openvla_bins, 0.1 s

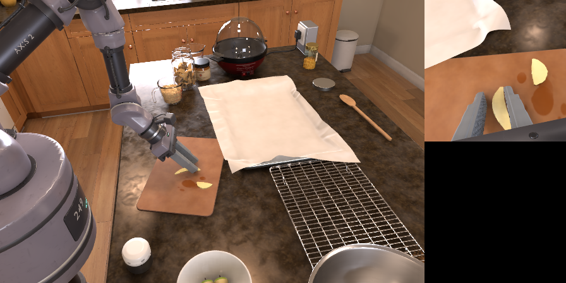R -59 69 969, 65 59 48, 1 62 -78, 29. Camera 676, -5 -78 -62

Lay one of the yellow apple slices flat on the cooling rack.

128 128 128 128 128 128 61
